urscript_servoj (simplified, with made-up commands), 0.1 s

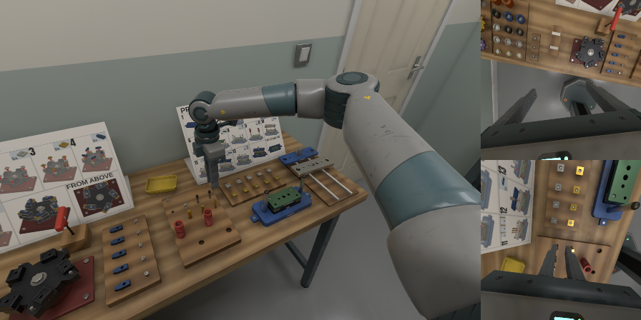R joints 97 30 -104 88 -83 80 -38, 665 -162 920, -1 0 -100, -100 -9 1, 22. L joints 110 76 -78 128 -65 111 -98, 392 403 1125, 0 0 -100, 41 -91 0, 128. Torso joints 682. Base. Camera 136 -32 1421, 73 -31 -61, -39 -92 0
right: servoj([1.6926, 0.5204, -1.8108, 1.5433, -1.4562, 1.4003, -0.6626])
right: rq_move(212)
left: servoj([1.9281, 1.3181, -1.3623, 2.2343, -1.1377, 1.9408, -1.7123])
left: rq_move(0)
set_torso([0.682])
set_base([0.000, 0.000, 0.0000])

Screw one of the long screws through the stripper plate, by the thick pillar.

right: servoj([1.6667, 0.4869, -1.8126, 1.5089, -1.4750, 1.3773, -0.6601])
left: servoj([1.9289, 1.3180, -1.3618, 2.2353, -1.1359, 1.9405, -1.7107])
set_base([0.000, 0.000, -0.0002])
